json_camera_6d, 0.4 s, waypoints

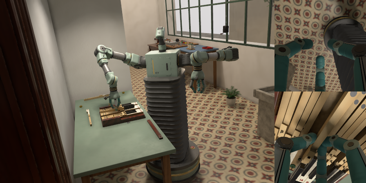R -173 139 1850, 10 96 26, -25 -22 94, 6, tips 0 -15 146, 5 7 143, -6 7 143. L 432 -5 1609, 12 94 31, -98 17 -14, 32, tips 0 24 147, 20 -12 147, -21 -12 147. Base. Camera 771, -12 -94 -31
{"right": {"position": [-0.173, 0.139, 1.850], "rotation": [-0.964, 0.158, -0.214, -0.246, -0.224, 0.943], "gripper": 0.006, "thumb": [0.000, -0.015, 0.146], "index": [0.005, 0.007, 0.143], "middle": [-0.006, 0.007, 0.143]}, "left": {"position": [0.432, -0.005, 1.609], "rotation": [0.182, 0.290, -0.940, -0.976, 0.168, -0.137], "gripper": 0.032, "thumb": [0.000, 0.024, 0.147], "index": [0.020, -0.012, 0.147], "middle": [-0.021, -0.012, 0.147]}, "base": [0.000, 0.000, 0.000]}

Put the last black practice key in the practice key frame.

{"right": {"position": [-0.173, 0.148, 1.852], "rotation": [-0.965, 0.148, -0.218, -0.248, -0.230, 0.941], "gripper": 0.009, "thumb": [0.000, 0.007, 0.133], "index": [-0.013, -0.008, 0.127], "middle": [0.013, -0.008, 0.127]}, "left": {"position": [0.431, -0.005, 1.609], "rotation": [0.182, 0.289, -0.940, -0.976, 0.169, -0.137], "gripper": 0.031, "thumb": [0.000, 0.024, 0.147], "index": [0.020, -0.012, 0.147], "middle": [-0.020, -0.012, 0.147]}, "base": [0.000, 0.000, 0.000]}
